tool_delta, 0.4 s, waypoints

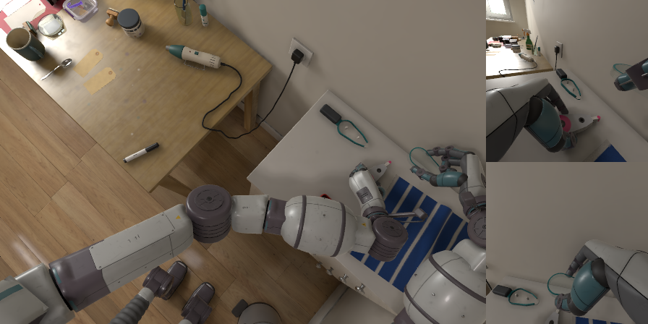R 496 785 162, -42 81 40, 69 -1 73, 28, tips 25 24 153, 22 89 155, 9 56 79. L 398 920 140, 47 81 35, 60 0 -80, 25, tips 22 -26 153, 22 -89 155, 9 -54 93. Base. Camera 1791, 0 98 20, 100 0 0

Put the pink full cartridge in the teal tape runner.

R500500500500500500485t501538489i507461486m500500500 L503500496500500500483t502481496i503522495m500501496
